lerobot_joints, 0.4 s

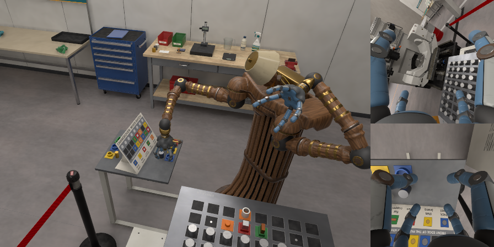R joints 59 90 -103 113 -95 78 -132, 615 -298 935, 0 0 -100, 99 12 0, 94, tips 0 -57 178, 57 0 179, 0 57 179, -57 0 178. L joints 98 111 1 132 -75 100 -38, 337 337 1656, 95 16 -28, 10 -97 -22, 195, tips 0 110 179, 110 0 179, 0 -110 179, -110 0 179. Torso joints 338. Base. Camera 1163 1062 2346, -37 -71 -61, -90 44 3
{"right_j1.pos": 59.0, "right_j2.pos": 90.1, "right_j3.pos": -102.8, "right_j4.pos": 113.4, "right_j5.pos": -95.5, "right_j6.pos": 78.2, "right_j7.pos": -131.7, "right_grip.pos": 48, "right_thumb_x.pos": 0.0, "right_thumb_y.pos": -56.5, "right_thumb_z.pos": 178.4, "right_index_x.pos": 56.9, "right_index_y.pos": -0.1, "right_index_z.pos": 178.7, "right_middle_x.pos": -0.4, "right_middle_y.pos": 56.6, "right_middle_z.pos": 178.6, "right_ring_x.pos": -56.6, "right_ring_y.pos": -0.3, "right_ring_z.pos": 178.5, "left_j1.pos": 97.6, "left_j2.pos": 111.1, "left_j3.pos": 1.2, "left_j4.pos": 132.4, "left_j5.pos": -75.5, "left_j6.pos": 99.9, "left_j7.pos": -38.3, "left_grip.pos": 100, "left_thumb_x.pos": 0.0, "left_thumb_y.pos": 109.8, "left_thumb_z.pos": 178.8, "left_index_x.pos": 109.8, "left_index_y.pos": 0.0, "left_index_z.pos": 178.8, "left_middle_x.pos": 0.0, "left_middle_y.pos": -109.8, "left_middle_z.pos": 178.8, "left_ring_x.pos": -109.8, "left_ring_y.pos": 0.0, "left_ring_z.pos": 178.8, "t1.pos": 338.2, "forward.pos": 0.0, "left.pos": 0.0, "turn_left.pos": 0.0}

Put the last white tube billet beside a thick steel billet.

{"right_j1.pos": 47.1, "right_j2.pos": 92.0, "right_j3.pos": -99.0, "right_j4.pos": 112.6, "right_j5.pos": -91.8, "right_j6.pos": 80.8, "right_j7.pos": -121.2, "right_grip.pos": 48, "right_thumb_x.pos": 0.0, "right_thumb_y.pos": -56.6, "right_thumb_z.pos": 178.4, "right_index_x.pos": 56.6, "right_index_y.pos": -0.5, "right_index_z.pos": 178.6, "right_middle_x.pos": -0.4, "right_middle_y.pos": 56.8, "right_middle_z.pos": 178.6, "right_ring_x.pos": -56.5, "right_ring_y.pos": -0.3, "right_ring_z.pos": 178.2, "left_j1.pos": 97.6, "left_j2.pos": 111.0, "left_j3.pos": 1.3, "left_j4.pos": 132.4, "left_j5.pos": -75.4, "left_j6.pos": 100.0, "left_j7.pos": -38.3, "left_grip.pos": 100, "left_thumb_x.pos": 0.0, "left_thumb_y.pos": 109.8, "left_thumb_z.pos": 178.8, "left_index_x.pos": 109.9, "left_index_y.pos": 0.0, "left_index_z.pos": 178.8, "left_middle_x.pos": 0.0, "left_middle_y.pos": -109.9, "left_middle_z.pos": 178.8, "left_ring_x.pos": -109.9, "left_ring_y.pos": 0.0, "left_ring_z.pos": 178.8, "t1.pos": 338.0, "forward.pos": -0.2, "left.pos": 0.0, "turn_left.pos": 0.0}
